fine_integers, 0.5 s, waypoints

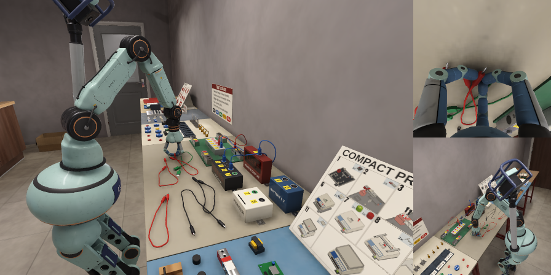R 360 198 10, 1 0 -100, 100 -3 1, 8, tips 0 -16 132, 4 6 131, -9 7 129. Base. Camera 236 -915 499, 25 91 -33, 96 -27 -1
36017,19769,968,22500,21809,38,776,0,-1644,13195,397,619,13074,-945,712,12912,0,0,0

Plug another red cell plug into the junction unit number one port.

36032,19774,1687,22510,21801,43,36,0,-1085,12859,4,-111,12595,-677,393,12685,4,18,0
